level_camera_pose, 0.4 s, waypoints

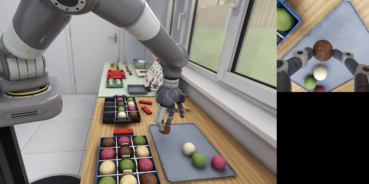R 134 372 589, 1 100 1, 59 -1 81, 37, tips 0 -32 176, 30 111 167, 0 29 178, -30 111 167. Base. Camera 462, 2 37 93, 100 -5 0
R533593397501600501559499581037t500500500i500500500m500500500r500500500 B500500500

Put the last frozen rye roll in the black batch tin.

R520588413501600501559499581023t500504499i500499501m500495499r500499501
